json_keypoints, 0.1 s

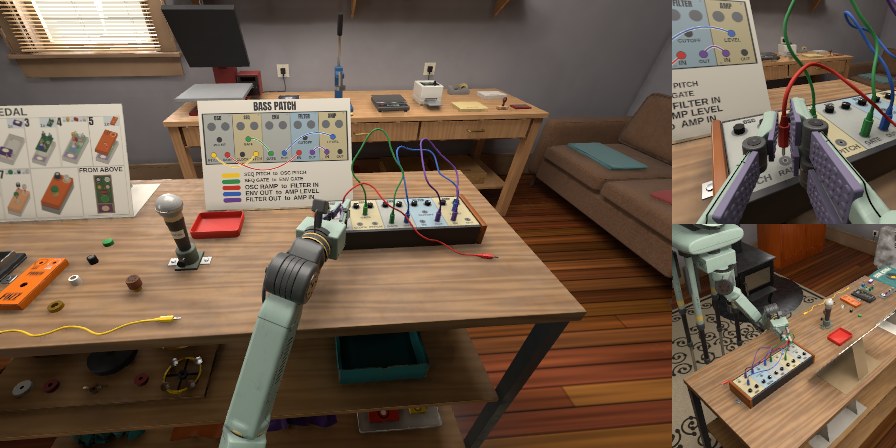R 818 -57 955, 91 -40 -9, -40 -92 0, 10. Base. Head -4 36. Camera 243 -6 1336, 81 -6 -59, -7 -100 0
{"arm": {"points": [708.7, -10.0, 965.8, 824.4, -43.7, 954.8, 812.4, -71.3, 954.8]}, "base": [0.0, 0.0, 0.000], "head": [-0.070, 0.628]}

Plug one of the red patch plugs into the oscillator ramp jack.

{"arm": {"points": [708.1, -11.9, 963.8, 821.7, -50.3, 952.8, 813.8, -68.6, 952.8]}, "base": [0.2, -0.1, 0.000]}
